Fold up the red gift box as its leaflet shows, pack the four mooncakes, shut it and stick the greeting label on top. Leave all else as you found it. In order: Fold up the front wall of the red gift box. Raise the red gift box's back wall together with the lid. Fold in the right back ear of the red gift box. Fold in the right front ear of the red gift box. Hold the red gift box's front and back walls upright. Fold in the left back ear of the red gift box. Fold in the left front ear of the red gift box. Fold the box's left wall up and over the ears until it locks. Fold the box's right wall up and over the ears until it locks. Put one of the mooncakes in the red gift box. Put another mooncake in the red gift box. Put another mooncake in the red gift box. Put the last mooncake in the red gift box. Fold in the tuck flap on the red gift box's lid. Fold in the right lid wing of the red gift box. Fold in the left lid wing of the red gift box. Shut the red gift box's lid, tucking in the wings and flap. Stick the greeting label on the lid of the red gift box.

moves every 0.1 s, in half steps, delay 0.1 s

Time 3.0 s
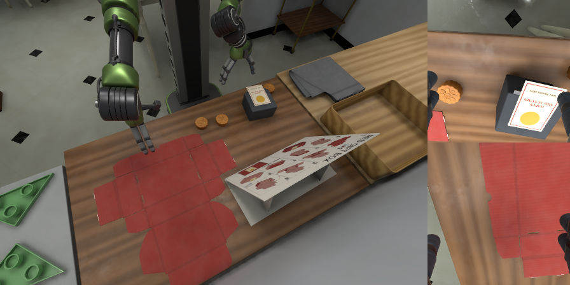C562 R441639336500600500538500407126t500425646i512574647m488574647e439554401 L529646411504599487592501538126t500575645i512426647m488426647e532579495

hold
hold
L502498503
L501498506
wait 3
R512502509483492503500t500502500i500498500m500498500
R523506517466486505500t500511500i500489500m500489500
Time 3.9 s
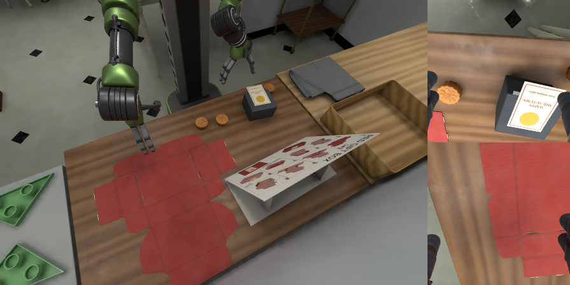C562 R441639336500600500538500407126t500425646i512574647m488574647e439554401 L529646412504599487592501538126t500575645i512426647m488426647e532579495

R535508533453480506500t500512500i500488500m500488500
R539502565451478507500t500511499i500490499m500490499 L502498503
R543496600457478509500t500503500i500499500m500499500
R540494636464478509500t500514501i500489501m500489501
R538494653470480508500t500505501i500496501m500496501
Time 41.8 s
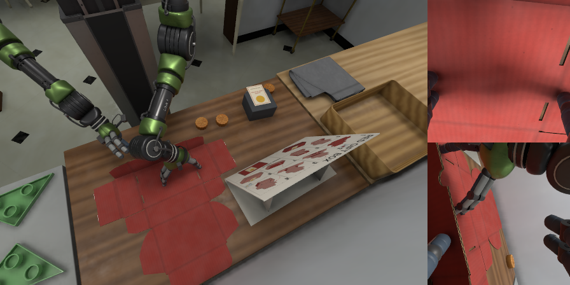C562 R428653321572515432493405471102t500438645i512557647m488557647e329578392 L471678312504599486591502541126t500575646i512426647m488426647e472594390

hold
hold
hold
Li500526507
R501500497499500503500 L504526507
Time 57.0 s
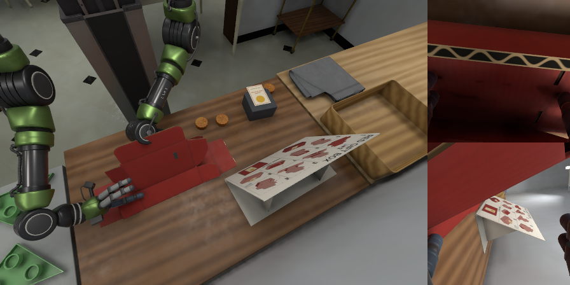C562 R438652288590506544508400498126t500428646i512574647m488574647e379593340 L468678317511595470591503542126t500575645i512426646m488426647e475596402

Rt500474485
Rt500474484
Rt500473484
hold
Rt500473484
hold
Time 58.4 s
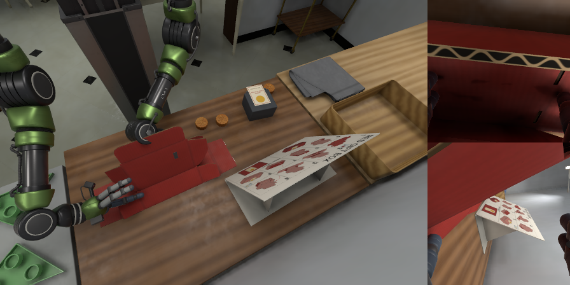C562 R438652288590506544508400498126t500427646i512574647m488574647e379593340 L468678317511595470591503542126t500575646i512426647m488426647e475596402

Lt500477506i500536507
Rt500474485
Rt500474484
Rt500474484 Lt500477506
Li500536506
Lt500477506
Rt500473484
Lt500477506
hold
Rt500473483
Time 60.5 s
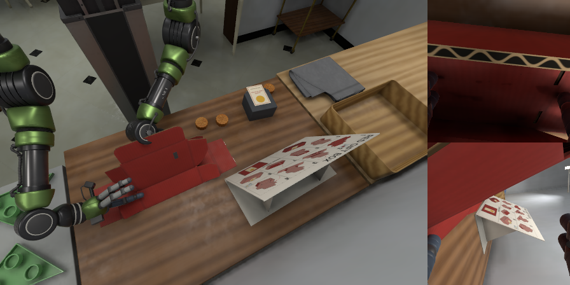C562 R438652289590506544507400498126t500426645i512574647m488574647e379593340 L468678317511595470591503542126t500575646i512426647m488426647e475596402

hold
Li500535506
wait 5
Rt500473483
Rt500473482 Lt500477506i500534506
hold
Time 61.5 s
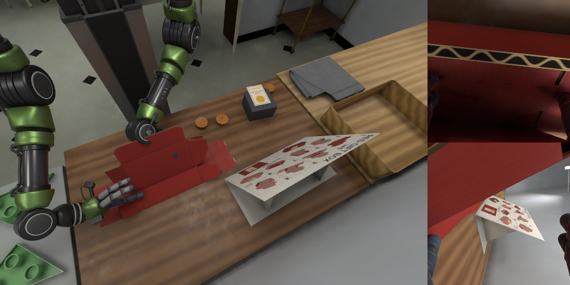C562 R438651288590506544507400498126t500425646i512574647m488574647e379593340 L468678317511595470591503542126t500575646i512427647m488426647e475596402

Rt500473483
Li500534507
Lt500478506
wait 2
Rt500474483
Li500535507
hold
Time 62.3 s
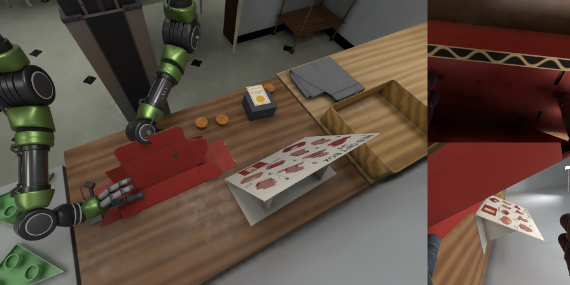C562 R438652288590506544507400498126t500425646i512574647m488574647e379593340 L468678317511595470591503542126t500575645i512426646m488426647e475596402

Rt500474484
Lt500479507
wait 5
Rt500475484 Lt500479506
hold
Li500534507
hold
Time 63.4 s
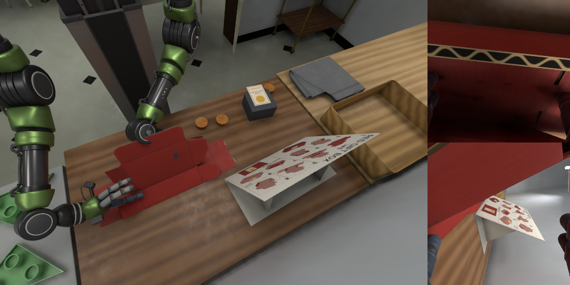C562 R438652289590506544507400498126t500426646i512574647m488574647e379593340 L468678317511595470591503542126t500575646i512426647m488426647e475596402

hold
hold
hold
Rt500474484
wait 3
Lt500480505
hold
Rt500473484
hold
R498512501 Lt500480506
R503504489504500502500
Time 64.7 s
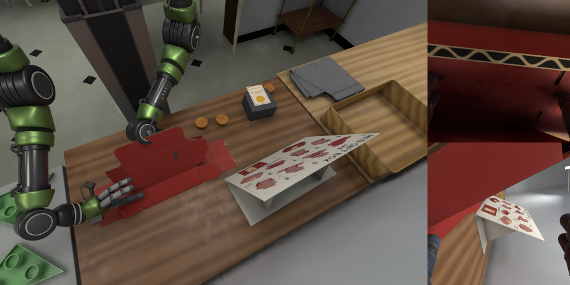C562 R438652289590506544507400498126t500425646i512574647m488574647e379593340 L468678317511595470591503542126t500575645i512426647m488426647e475596402

R509494474505500502500
R512488461510500501500 Lt500480507
R515488457512500500500
R513490458512502500500t500488491
R513492463509502500500t500495496 Li500533507
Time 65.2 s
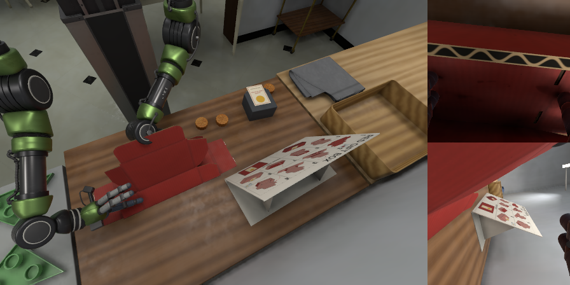C562 R440650284590504544507400495126t500408636i512574647m488574647e380592334 L468678317511595470591503542126t500575645i512427647m488426647e475596402

R513494465507502501500t500501501
R514496467504500500500t500506504
R515500469503500498500t500512508
R515504469t500515509
R518506467t500516509 Li500532507
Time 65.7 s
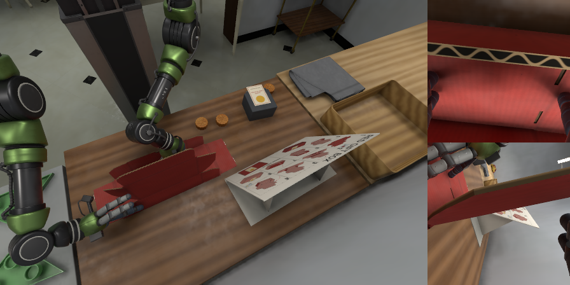C562 R441649277590501544506401490126t500408636i512574647m488574647e381588325 L468678317510595470591503542126t500575646i512427647m488426647e475596402

R518508467t500510505 Lt500479506
R513508474
Li500532507
Li500532507
Rt500501500
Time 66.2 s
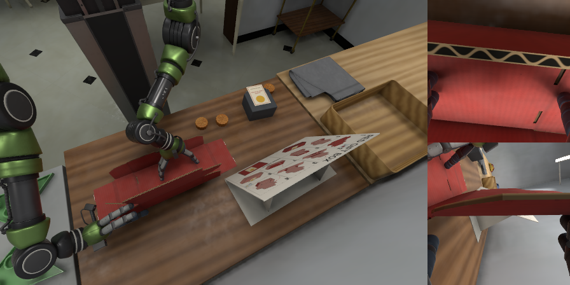C562 R444650272590500544505401489126t500424645i512574647m488574647e383583315 L468678317511595471591503542126t500575646i512426647m488426647e475596402

hold
Lt500480506
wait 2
R502502499
hold
Li500531507
hold
Lt500481506
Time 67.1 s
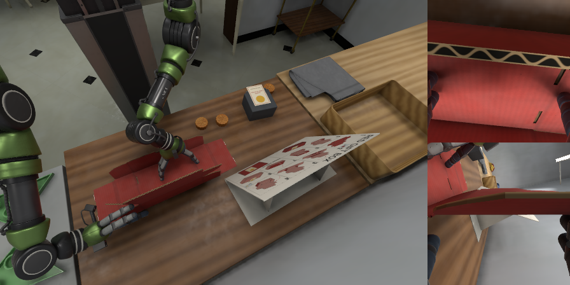C562 R444650271590500544505401490126t500425645i512574647m488574647e383583315 L468678317511595470591503542126t500575646i512427647m488426647e475596402

Li500531506
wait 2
L504522507
R500502500 L501516506
R487502501 L489514509
R471500502 L474514510i500530506
R457500506 L460516511t500483505
R452498509 L453518515t500486503i500522504
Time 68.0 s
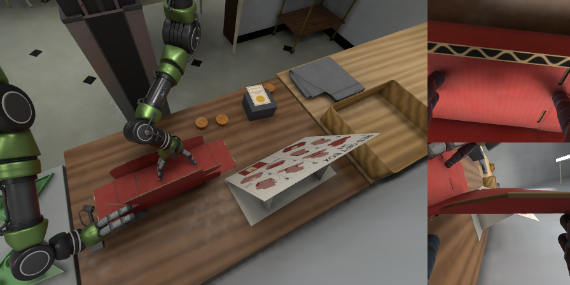C562 R442650271590500544505401490126t500425645i512574647m488574647e383583315 L466677317510595470591504542121t500569648i512436649m488426647e475596402

R449498508 L450522517t500491502i500515503
R451500507 L451522514t500492502i500512503
R465500504 L466530513t500493502i500509503
R480500502 L483536510t500494502i500505502
L493538508t500495502i500502501
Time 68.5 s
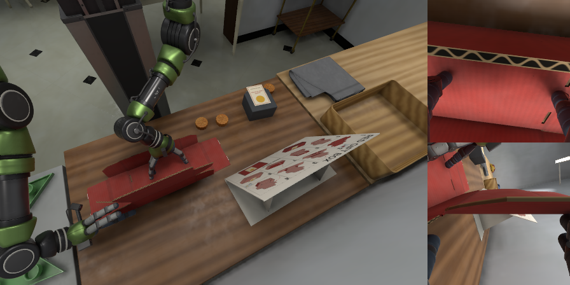C562 R433650272590500544505401490126t500425645i512574647m488574647e379585318 L458677318508595469591506542119t500569647i512441651m488426647e474596401

Lt500495502i500498500
Lt500496501i500494499
Lt500496501i500491498
Lt500497501i500488497
L499538510t500498501i500485497
Lt500499501i500482496
Lt500500501i500479494
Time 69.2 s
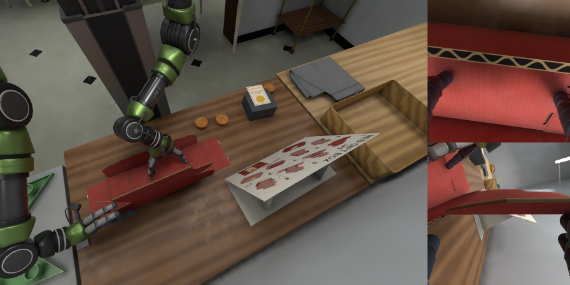C562 R433650273590500544505401490126t500425645i512574647m488574647e379585318 L458677318508595469591506542121t500571647i512440651m488426647e474596401

R497500499 Lt500500501i500483494
Lt500499500i500492496
R499498503 Lt500499500i500497498
Li500500499
Lt500500501i500502501
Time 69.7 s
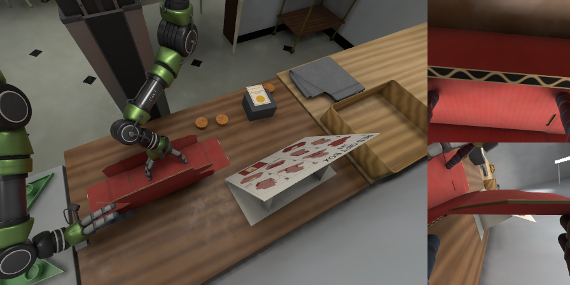C562 R432650272590500544505401490126t500425645i512574647m488574647e378585318 L457678318512595470591501541126t500573646i512419644m488426647e472596398

Lt500501500i500503502
Li500505503
Li500506503
R504500500 L509528511t500501499i500507503
R509500500 L512526509t500501499i500508503 B498497501
R513500499500502500500 L520526507502500503500t500502499i500510504 B496494502
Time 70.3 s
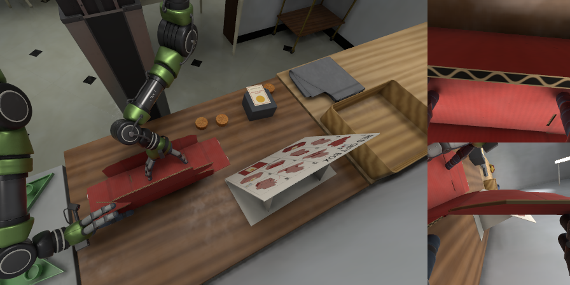C562 R432650272590500544505401490126t500425645i512574647m488574647e378585318 L457678318512595470591502541126t500574646i512420644m488426647e472595398

R517498497 L526526506i500511504 B494491504
R519498496 L529526507501500502500t500501500i500512505 B493490504
R523498496500502500500 L533526506501500502500i500512505 B493488504
R525500495 L533526506i500513505 B493489504
R525500495 L532526507503500501500i500513505 B494490504
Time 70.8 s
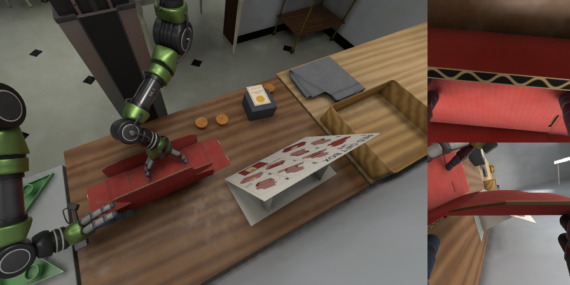C562 R432650273590500544505401489126t500425645i512574647m488574647e375585318 L456678317510595469591503540126t500576645i512422645m488426647e468596401

R520500495500502500500 L527526508t500499501i500514505 B495492503
R515500498 L522526511 B497495502
Lt500498501i500515506
R507500501 Lt500498501i500516506
Li500518506
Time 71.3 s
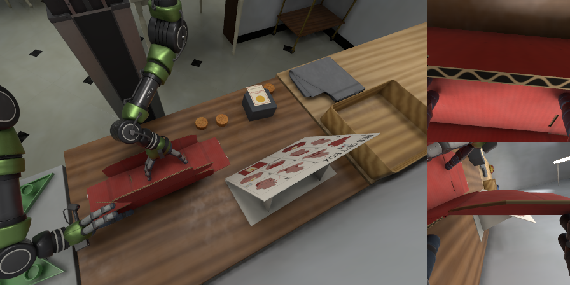C562 R432650272590500544505401489126t500425645i512574647m488574647e373584316 L456678317511595470591503540126t500576645i512421645m488426647e465596403

Lt500499501
Li500520507
Li500521507
L511528512i500522507
Li500523507
Li500524507
Li500525508
Li500526508
Li500527508
hold
L503500501500500500500t500499500i500528508
L505510504i500529508
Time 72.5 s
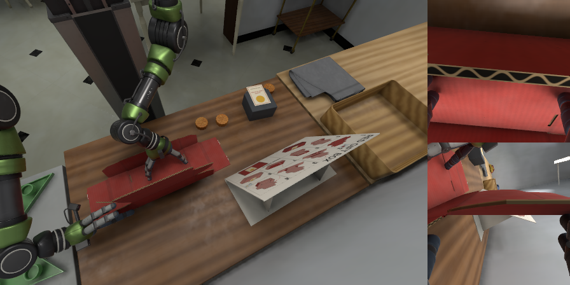C562 R432650272590500544505401489126t500425645i512574647m488574647e374584316 L456678317511595470591502541126t500575646i512422645m488426647e465596402

L509524508501498502500i500529508
L511528512502498499500i500528507
L512530514t500497501
hold
hold
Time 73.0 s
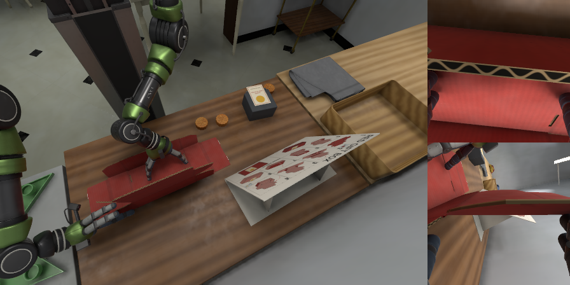C562 R432650272590500544505401489126t500425645i512574647m488574647e374584316 L456678317509595469591504541126t500576645i512426647m488426647e465596403

Lt500496502
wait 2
Lt500496502
hold
R505500502 Lt500495502
R506500503
hold
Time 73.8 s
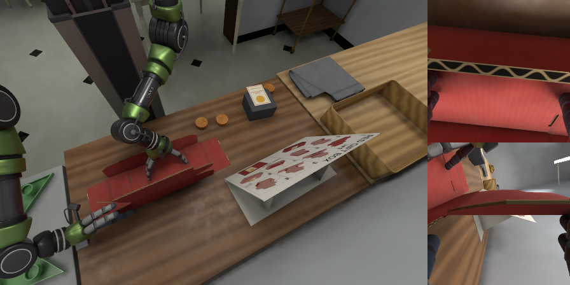C562 R432650272590500544505401489126t500425645i512574647m488574647e374584316 L456678317510595470591504541126t500576645i512426647m488426647e465596403

Lt500495503
hold
hold
R471502482494508501500 Lt500494502
R438504464489514501500i500500499
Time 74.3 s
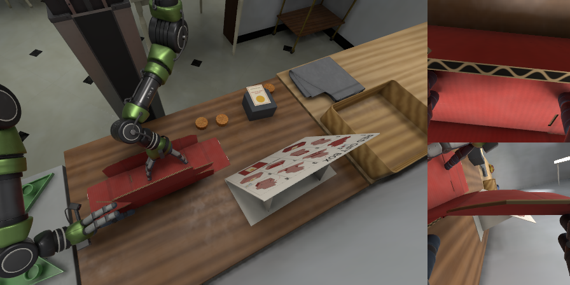C562 R433650273590500544505401489126t500425645i512574647m488574647e374584317 L456678317510595470591503541126t500576646i512426647m488426647e465596402

R413508453482520501500
R409510457478522498500
R426516475472522495500i500501500 Li500528506
R448518497466520492500
R465522515457518490500
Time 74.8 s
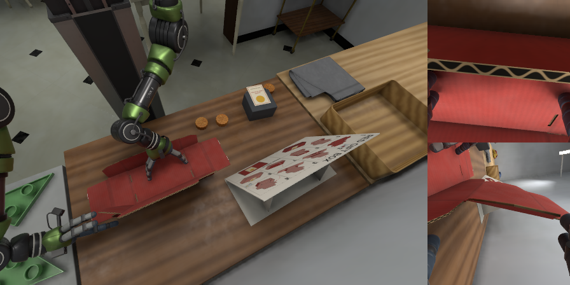C562 R419651265594503533503400500126t500425645i512574646m488574647e367586319 L456678317510595470591503541126t500576645i512425646m488426647e465596403

R476524527455518489500 Lt500494503i500529507
R491526537455516489500
R506526547459516489500
R528524562466514492500 Lt500494503
R543520572474512494500
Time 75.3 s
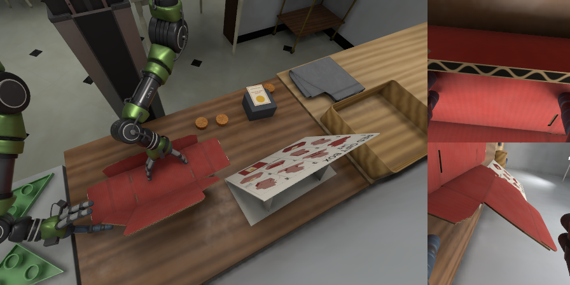C562 R414656270598504521498404528126t500425645i512574646m488574647e365592336 L456678317510595470591503541126t500576646i512425646m488426647e465596402

R535506579495508498500
R519490579517504502500 Lt500493502i500530507
R514480577534500504500
R525480576543498503500
R550488568542498501500
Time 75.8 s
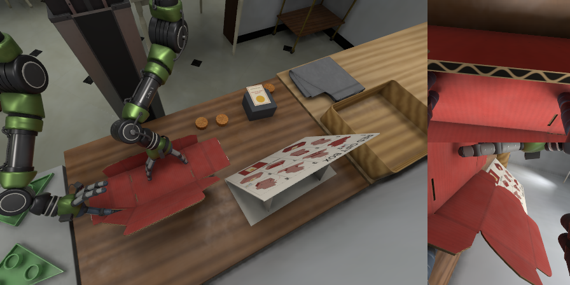C562 R419657284599503516498405531126t500425645i512574646m488574647e367596355 L456678317510595470591503541126t500575645i512425646m488426647e465596402

R572498558537500500500
R589510539528500500500 Li500531508
R595520517t500501501
R591524494
R579522481504500500500
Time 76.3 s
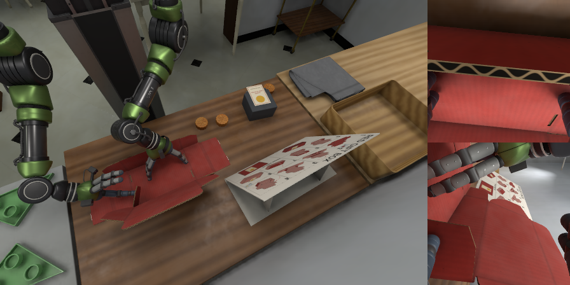C562 R432656294599501517499400509126t500425645i512574646m488574647e367596361 L456678317510595470591503541126t500575645i512425646m488426647e465596402

R554516478 Li500532507
hold
R513504495
hold
Li500532507
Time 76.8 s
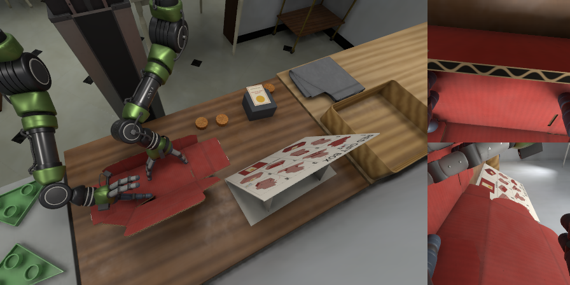C562 R442659291599500517499400506126t500425646i512574646m488574647e369595354 L456678317510595470591503541126t500575645i512425647m488426647e465596403

Li500533507
Rt500499500
hold
Rt500499499 Lt500492503
Rt500500499
hold
Lt500492504
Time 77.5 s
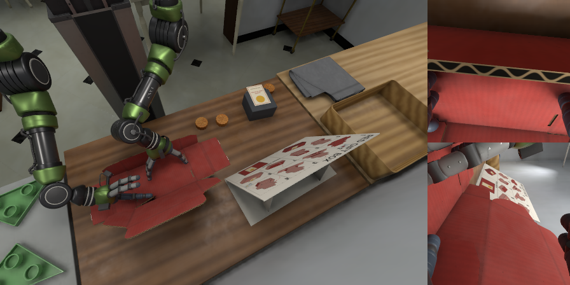C562 R442659292599500517499400507126t500425646i512574646m488574647e369595354 L456678317510595470591504541126t500575645i512425647m488426647e465596402

hold
Li500534506
hold
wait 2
Lt500491503
hold
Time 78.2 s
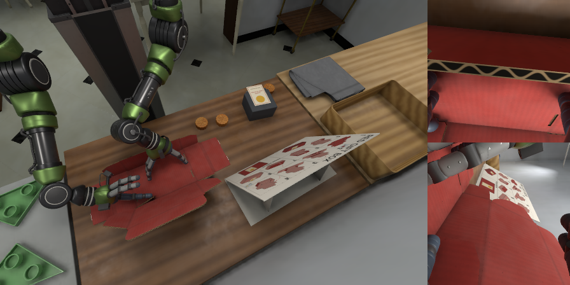C562 R442659292599500517499400506126t500425645i512574646m488574647e369595354 L456678317510595470591503541126t500576645i512425646m488426647e465596402

hold
hold
Li500535507
R503502498
Lt500491503
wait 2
Rt500499501 Lt500490504
hold
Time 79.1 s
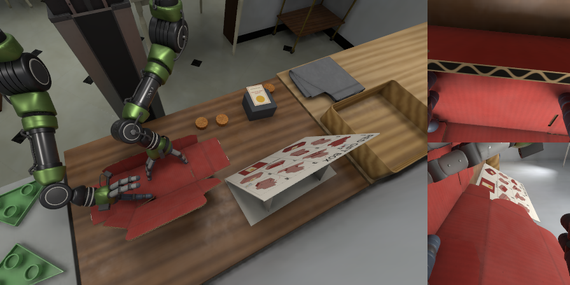C562 R442659291599500517499400507126t500425645i512574646m488574647e369595354 L456678317510595470591504541126t500576645i512425646m488426647e465596402

Li500536507
hold
Rt500500499
Li500536508
R497498502t500501499
R470490512 Lt500489504
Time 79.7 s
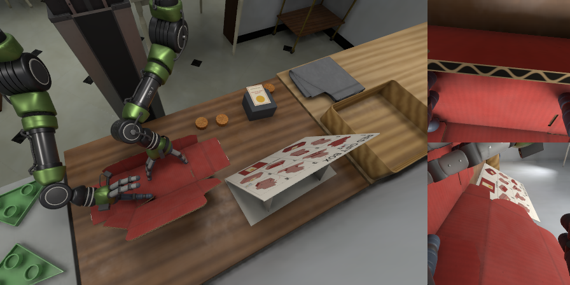C562 R442659291599500517499400507126t500424646i512574646m488574647e369595354 L456678317510595470591503541126t500576645i512425646m488426647e465596402

R439480523498500501500
R420476520496500500500 Li500537507
R418476510493500499500
R427482493490500499500
R434490485488498500500
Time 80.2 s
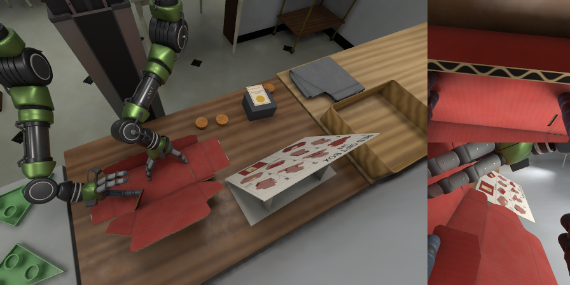C562 R431656294599501516499400508126t500425645i512574646m488574647e367596361 L456678317510595470591503541126t500575645i512425647m488426647e465596402

R430496494488496500500 Lt500489504
R420500509489492501500 Li500538507
R403502532495486503500
R391504550498482504500 Lt500489505
R387506569502478503500
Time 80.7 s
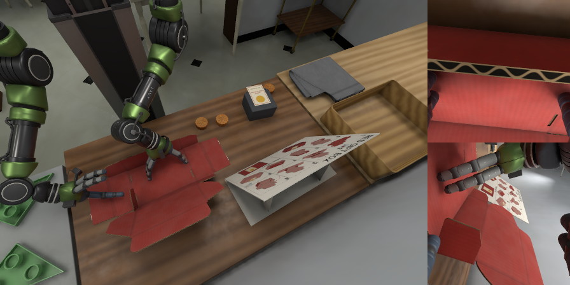C562 R416655294598502519499401515126t500425645i512574646m488574647e367596362 L456678317510595470591503541126t500575645i512425647m488426647e465596403

R392506582501474502500
R415504594500470500500 Lt500489504i500538506
R442502597498470501500
R493506582498476501500
R539508553
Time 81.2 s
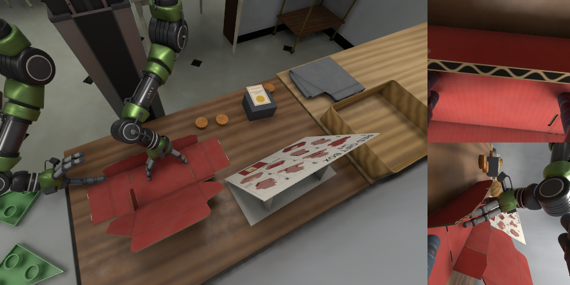C562 R396656310594503535498401515126t500425645i512574646m488574647e368596365 L456678317510595470591504541126t500575646i512426647m488426647e465596403

R564504503500492500500
R571498460501496497500
R577490438
R587488442502498496500
R599494467502500496500t500499500 Lt500489503i500536506
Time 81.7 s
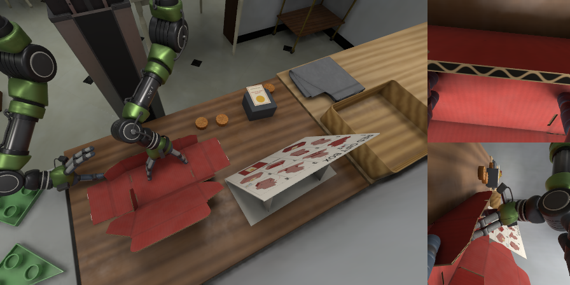C562 R405656312591503541496401515126t500425645i512574646m488574647e368596365 L456678317510595469591504541126t500575646i512427647m488426647e465596403

R604502496
R599512529501502497500t500500501
R585520553 Li500535506
R562524568
R539522570
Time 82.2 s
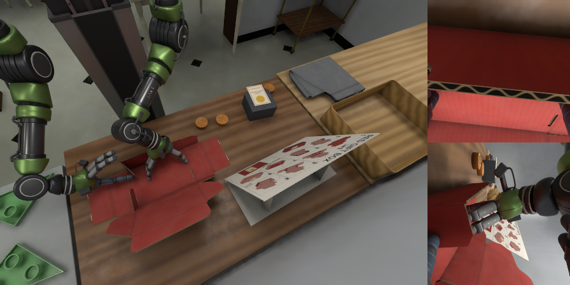C562 R423657311591501542494401514126t500424646i512574646m488574647e367596364 L456678317509595469591504541126t500575645i512427647m488426647e465596403

R521516553 L509530511t500488505
Li500535507
R504504511
Li500534507
Rt500501499
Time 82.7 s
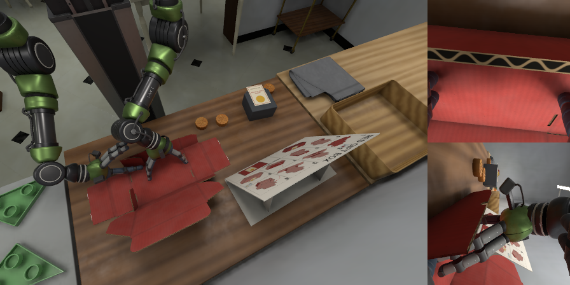C562 R428660320591501541494401514126t500425646i512574646m488574647e366595371 L457678317510595469591504541126t500575645i512427647m488426647e465596403

hold
hold
hold
Rt500499500
Li500534507
